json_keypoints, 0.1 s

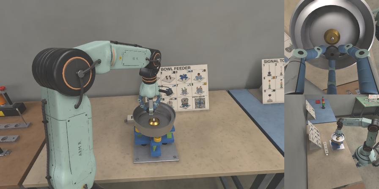R 338 -227 234, 0 0 -100, -51 86 0, 32, tips 0 -23 146, 22 13 146, -20 12 146. Base. Camera -281 -195 718, 84 0 -54, -3 -100 -5
{"arm": {"points": [337.7, -226.5, 353.6, 351.2, -249.0, 233.7, 324.8, -204.5, 233.5], "thumb": [0.0, -23.0, 145.7], "index": [21.7, 12.9, 146.0], "middle": [-19.9, 12.4, 146.4]}, "base": [0.0, 0.0, 0.000]}

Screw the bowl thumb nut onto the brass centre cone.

{"arm": {"points": [336.2, -229.0, 339.6, 346.2, -245.1, 219.7, 327.0, -213.1, 219.6], "thumb": [0.0, 2.4, 131.3], "index": [-10.3, -6.2, 124.1], "middle": [12.9, -7.9, 122.4]}, "base": [0.1, 0.0, 0.000]}
